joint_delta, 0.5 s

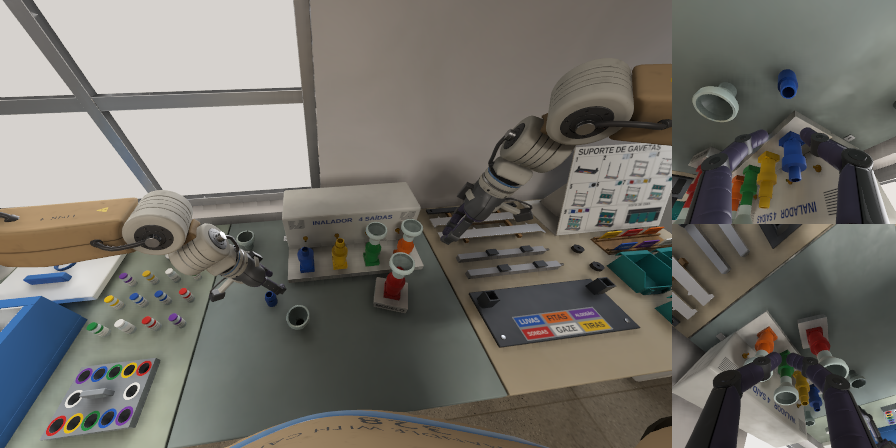R joints 122 49 -121 108 -65 17 5, 411 -308 221, 12 18 -98, -81 59 0, 5, tips 0 -11 146, 0 10 147. L joints 86 29 -101 107 -56 -18 21, 414 110 100, 26 -31 -91, 78 63 0, 36, tips 0 27 146, 0 -26 146. Torso joints 558. Base. Head -7 45. Camera 99 -11 609, 69 -8 -72, -12 -99 0

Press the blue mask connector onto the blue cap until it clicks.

R500499500500500500500499t500500500i500500500 L468534483502519488459501t500500500i500500500
